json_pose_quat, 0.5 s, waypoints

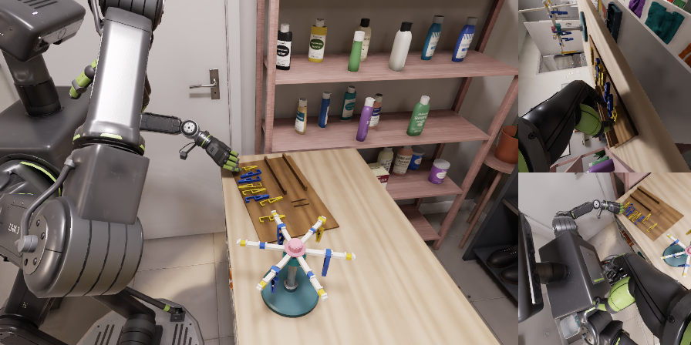R 173 -91 526, -82 1 -57, 42 68 -60, 49, tips 15 15 124, 21 79 125, 4 79 125, -12 80 122, -27 82 110. L 390 409 39, 76 26 -60, -33 95 -1, 14, tips 15 -26 124, 15 -67 125, 7 -43 74, -10 -40 66, -22 -39 60. Base. Camera 437 -623 759, 3 81 -59, 100 -2 2
{"right": {"position": [0.173, -0.091, 0.526], "rotation": [0.428, -0.357, -0.809, 0.183], "gripper": 0.049, "thumb": [0.015, 0.015, 0.124], "index": [0.021, 0.079, 0.125], "middle": [0.004, 0.079, 0.125], "ring": [-0.012, 0.080, 0.122], "little": [-0.027, 0.082, 0.110]}, "left": {"position": [0.390, 0.409, 0.039], "rotation": [0.440, -0.150, 0.883, 0.071], "gripper": 0.014, "thumb": [0.015, -0.026, 0.124], "index": [0.015, -0.067, 0.125], "middle": [0.007, -0.043, 0.074], "ring": [-0.010, -0.040, 0.066], "little": [-0.022, -0.039, 0.060]}, "base": [0.000, 0.000, 0.000]}

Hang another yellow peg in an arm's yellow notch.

{"right": {"position": [0.173, -0.092, 0.526], "rotation": [0.429, -0.357, -0.809, 0.183], "gripper": 0.050, "index": [0.021, 0.080, 0.125], "ring": [-0.012, 0.079, 0.122]}, "left": {"position": [0.391, 0.406, 0.038], "rotation": [0.439, -0.150, 0.883, 0.071], "gripper": 0.015, "thumb": [0.015, -0.027, 0.124], "index": [0.016, -0.068, 0.126], "ring": [-0.010, -0.041, 0.066]}, "base": [0.001, 0.001, 0.000]}
